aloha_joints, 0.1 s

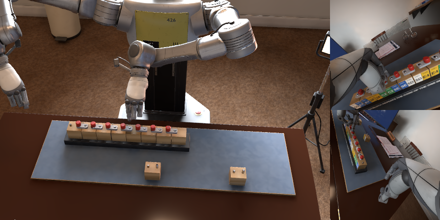R joints 113 103 -106 111 120 -53 -18, 559 -449 182, 0 0 -100, 76 65 0, 16, tips 16 28 123, 17 74 124, 6 47 80, -11 43 71. L joints 111 33 -98 130 48 -88 134, 552 -79 126, 28 -8 -96, -96 -6 -28, 0, tips 22 -47 87, 19 -48 133, 7 -47 80, -11 -43 72. Torso joints 502. Base. Camera 1442 102 1116, -69 -5 -72, -7 100 1
[1.930, 0.576, -1.718, 2.275, 0.841, -1.529, 2.337, 0.00, 0.022, -0.047, 0.087, 0.019, -0.048, 0.133, 0.007, -0.047, 0.080, -0.011, -0.043, 0.072, 1.978, 1.803, -1.845, 1.939, 2.103, -0.929, -0.317, 0.15, 0.016, 0.028, 0.123, 0.017, 0.074, 0.124, 0.006, 0.047, 0.080, -0.011, 0.043, 0.071, 0.502, 0.000, 0.000, 0.000]

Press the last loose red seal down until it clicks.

[1.931, 0.622, -1.725, 2.322, 0.887, -1.588, 2.391, 0.00, 0.023, -0.047, 0.087, 0.019, -0.050, 0.133, 0.007, -0.047, 0.080, -0.011, -0.043, 0.072, 1.977, 1.803, -1.846, 1.939, 2.103, -0.928, -0.318, 0.15, 0.016, 0.028, 0.122, 0.017, 0.073, 0.123, 0.006, 0.047, 0.080, -0.010, 0.043, 0.071, 0.502, 0.000, 0.000, 0.000]
